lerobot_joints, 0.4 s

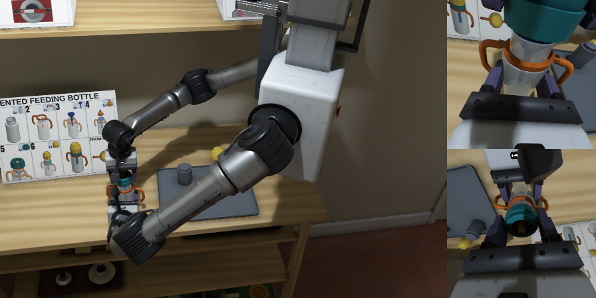R joints 59 0 -80 70 -122 87 -51, 509 90 154, 0 1 -100, 88 48 0, 57. L joints 49 33 -105 69 -141 -39 17, 509 92 59, 38 -91 -14, -92 -39 0, 59. Torso joints 537. Base. Camera -95 1052 1253, 21 -72 -66, -95 -32 5
{"right_j1.pos": 59.1, "right_j2.pos": 0.0, "right_j3.pos": -80.4, "right_j4.pos": 70.2, "right_j5.pos": -121.8, "right_j6.pos": 87.3, "right_j7.pos": -50.5, "right_grip.pos": 60, "left_j1.pos": 48.9, "left_j2.pos": 32.5, "left_j3.pos": -104.9, "left_j4.pos": 69.1, "left_j5.pos": -140.7, "left_j6.pos": -38.6, "left_j7.pos": 16.5, "left_grip.pos": 63, "t1.pos": 536.6, "forward.pos": 0.0, "left.pos": 0.0, "turn_left.pos": 0.0}

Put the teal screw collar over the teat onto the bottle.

{"right_j1.pos": 59.0, "right_j2.pos": -0.6, "right_j3.pos": -80.7, "right_j4.pos": 69.1, "right_j5.pos": -121.9, "right_j6.pos": 87.2, "right_j7.pos": -50.8, "right_grip.pos": 50, "left_j1.pos": 48.9, "left_j2.pos": 32.5, "left_j3.pos": -104.9, "left_j4.pos": 69.1, "left_j5.pos": -140.7, "left_j6.pos": -38.6, "left_j7.pos": 16.5, "left_grip.pos": 53, "t1.pos": 536.6, "forward.pos": 0.0, "left.pos": 0.0, "turn_left.pos": 0.0}
